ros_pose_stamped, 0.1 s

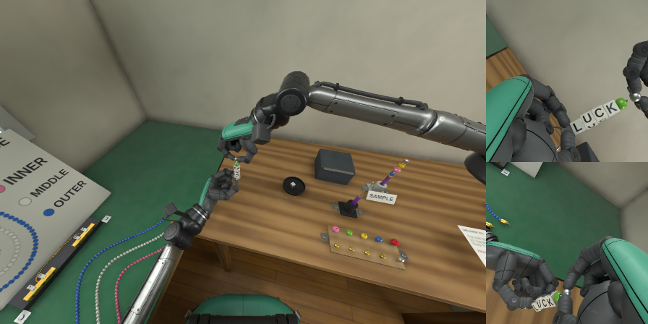R 452 19 970, -1 2 -100, 42 91 1, 1, tips 18 34 107, 19 56 108, 6 44 67, -10 42 60, -21 40 54. L 451 12 892, 26 -95 19, -97 -26 0, 0, tips 18 -37 106, 19 -55 108, 7 -44 67, -10 -42 60, -22 -41 54. Base. Head 0 38. Camera 147 0 1282, 69 0 -72, 0 -100 0
right_pose: {position: {x: 0.4523, y: 0.0189, z: 0.9704}, orientation: {x: -0.216, y: -0.976, z: -0.008, w: 0.006}}
right_gripper: {position: 0.0007}
right_thumb: {thumb_x: 0.0177, thumb_y: 0.0340, thumb_z: 0.1065}
right_index: {index_x: 0.0192, index_y: 0.0558, index_z: 0.1084}
right_middle: {middle_x: 0.0060, middle_y: 0.0436, middle_z: 0.0672}
right_ring: {ring_x: -0.0101, ring_y: 0.0417, ring_z: 0.0601}
right_little: {little_x: -0.0213, little_y: 0.0403, little_z: 0.0544}
left_pose: {position: {x: 0.4514, y: 0.0122, z: 0.8919}, orientation: {x: 0.506, y: -0.386, z: 0.611, w: 0.471}}
left_gripper: {position: 0.0000}
left_thumb: {thumb_x: 0.0178, thumb_y: -0.0366, thumb_z: 0.1059}
left_index: {index_x: 0.0191, index_y: -0.0554, index_z: 0.1078}
left_middle: {middle_x: 0.0067, middle_y: -0.0443, middle_z: 0.0667}
left_ring: {ring_x: -0.0100, ring_y: -0.0418, ring_z: 0.0597}
left_little: {little_x: -0.0218, little_y: -0.0406, little_z: 0.0541}
base: {forward: 0.0000, left: 0.0000, turn_left: 0.000}
head: {pan: 0.001, tilt: 0.663}

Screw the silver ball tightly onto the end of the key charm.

right_pose: {position: {x: 0.4520, y: 0.0187, z: 0.9651}, orientation: {x: -0.216, y: -0.976, z: -0.005, w: 0.004}}
right_gripper: {position: 0.0004}
right_thumb: {thumb_x: 0.0181, thumb_y: 0.0374, thumb_z: 0.1047}
right_index: {index_x: 0.0197, index_y: 0.0517, index_z: 0.1062}
right_middle: {middle_x: 0.0060, middle_y: 0.0437, middle_z: 0.0667}
right_ring: {ring_x: -0.0102, ring_y: 0.0418, ring_z: 0.0594}
right_little: {little_x: -0.0215, little_y: 0.0401, little_z: 0.0538}
left_pose: {position: {x: 0.4516, y: 0.0123, z: 0.8918}, orientation: {x: 0.506, y: -0.385, z: 0.611, w: 0.471}}
left_thumb: {thumb_x: 0.0178, thumb_y: -0.0397, thumb_z: 0.1044}
left_index: {index_x: 0.0189, index_y: -0.0529, index_z: 0.1067}
left_middle: {middle_x: 0.0066, middle_y: -0.0444, middle_z: 0.0663}
left_ring: {ring_x: -0.0100, ring_y: -0.0418, ring_z: 0.0599}
left_little: {little_x: -0.0215, little_y: -0.0406, little_z: 0.0542}
